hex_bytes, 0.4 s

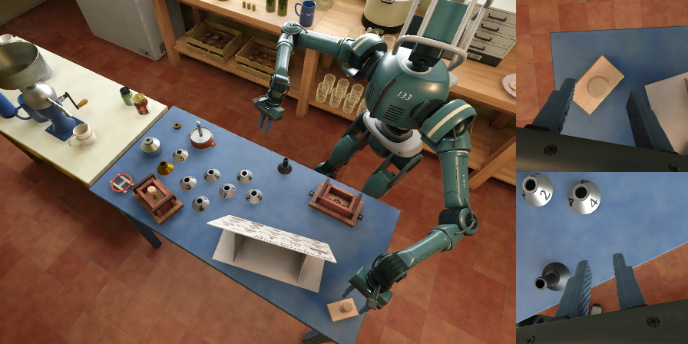R 25 963 829, -28 91 -29, -72 0 70, 25. L 309 1008 149, -30 91 -28, -69 0 73, 56. Base. Camera 1152, 0 85 53, 100 0 0

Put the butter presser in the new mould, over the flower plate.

7BD8A48877ED811811C6D7C780187F8008008007EB800800800
